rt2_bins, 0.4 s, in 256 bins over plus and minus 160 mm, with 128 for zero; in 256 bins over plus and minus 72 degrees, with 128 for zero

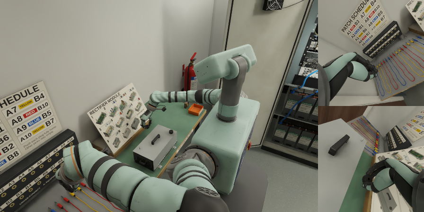R 519 -212 127, 1 -1 -100, 30 95 0, 19, tips 13 22 104, 20 54 105, 5 53 105. L 300 441 463, 0 0 -100, -99 -17 0, 0, tips 13 -35 104, 20 -41 105, 5 -41 105. Base. Camera -121 598 995, 46 -68 -57, -85 -53 -4

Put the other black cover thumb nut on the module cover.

0 113 171 134 128 128 183 240 128 128 128 128 128 128 128 128 128 128 128 128 128 128 128 255 128 128 128 128 128 128 128 128 128 128 128 128
